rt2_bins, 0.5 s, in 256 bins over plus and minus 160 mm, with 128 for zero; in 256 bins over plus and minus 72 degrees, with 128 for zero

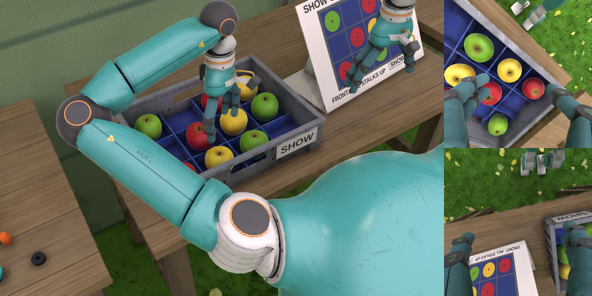R 353 -199 229, 0 0 -100, 0 100 0, 126, tips 0 -75 146, 12 74 147, -12 74 147. L 395 162 187, -7 7 -99, -73 67 10, 84, tips 0 51 146, 12 -50 147, -12 -50 147. Base. Camera -290 366 852, 66 -20 -72, -34 -94 -6

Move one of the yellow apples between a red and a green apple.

0 128 128 128 128 128 128 0 128 128 128 128 128 128 128 128 128 110 125 144 128 128 128 84 128 128 128 128 128 128 128 128 128 128 128 128
